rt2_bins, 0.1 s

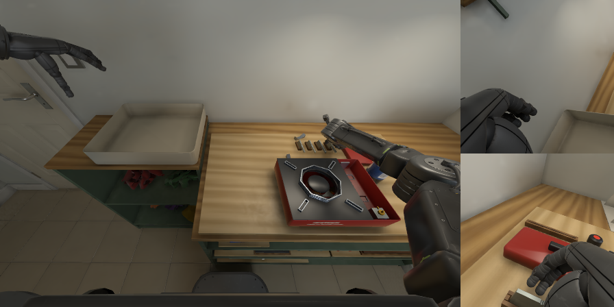R 666 -484 53, 46 -1 -89, 0 -100 1, 22, tips 12 22 104, 20 57 105, 5 57 105, -8 34 55, -18 33 50. L 523 358 407, 26 -16 -95, -81 50 -31, 81, tips 13 11 103, 17 -89 104, 3 -90 105, -11 -90 102, -23 -87 86. Base. Head 0 48. Camera 133 0 568, 67 0 -74, 0 -100 0

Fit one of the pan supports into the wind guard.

0 128 128 128 128 128 128 184 128 128 128 128 128 128 128 128 128 128 128 128 128 128 128 128 128 128 128 128 128 0 128 128 128 128 128 128 128 128 128 128 128 128 128 128 128 128 128 128 128 128
